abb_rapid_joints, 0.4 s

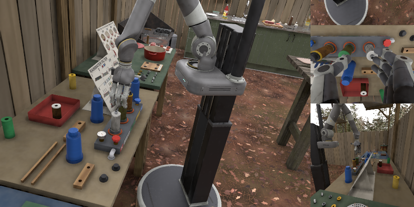R joints 23 27 31 132 -39 31 -39, 449 31 216, 1 0 -100, 46 89 1, 62, tips 0 -44 176, 30 41 178, 0 42 178, -30 41 178. Torso joints 931. Base. Camera 607 1116 813, -26 -84 -48, -97 23 12
MoveAbsJ [23.5,27.1,30.7,132.2,-38.6,31.1,-38.7], vmax, fine, tool0;
g_MoveTo 62.1;
Set_thumb [0.0,-43.6,176.1];
Set_index [30.3,41.0,178.1];
Set_middle [0.0,41.8,178.1];
Set_ring [-30.3,40.8,178.5];
Set_torso [931.4];
Set_base [0.0,0.0,0.0];

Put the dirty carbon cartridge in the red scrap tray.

MoveAbsJ [34.4,26.8,30.5,134.0,-38.8,29.9,-51.5], vmax, fine, tool0;
g_MoveTo 62.0;
Set_thumb [0.0,-43.9,176.1];
Set_index [30.3,41.3,178.1];
Set_middle [0.0,41.9,178.0];
Set_ring [-30.3,41.1,178.5];
